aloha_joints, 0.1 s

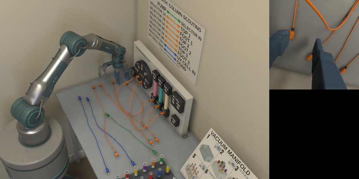R joints -11 49 81 0 50 -73, 664 129 57, -1 0 -100, -100 10 1, 53. Torso joints 161. Base. Camera -201 -1169 1451, 44 58 -69, 79 -61 0
[-0.201, 0.864, 1.412, -0.001, 0.871, -1.273, 0.59, 0.161, 0.000, 0.000, 0.000]

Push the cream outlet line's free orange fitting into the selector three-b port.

[-0.200, 0.890, 1.397, 0.002, 0.848, -1.277, 0.59, 0.161, 0.000, 0.000, 0.000]
